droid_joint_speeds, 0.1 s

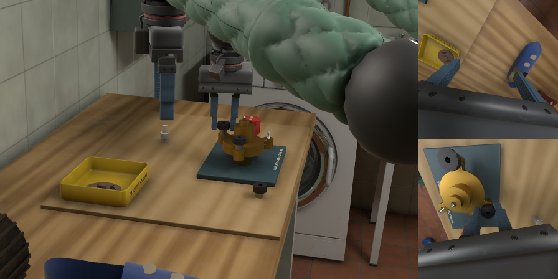R joints -35 114 35 124 105 -77 147, 606 -402 95, 0 0 -100, 98 -18 0, 28. L joints 107 21 -87 92 -74 98 -108, 764 -57 247, 0 0 -100, 0 100 0, 110. Torso joints 563. Camera 854 987 553, -15 -93 -33, -99 14 4

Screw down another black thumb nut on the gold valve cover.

[0.02, 0.00, 0.00, 0.00, 0.02, -0.01, 0.00, 0.64, 0.00, 0.00, 0.00, 0.00, 0.00, 0.00, 0.00, 0.00, 0.000]
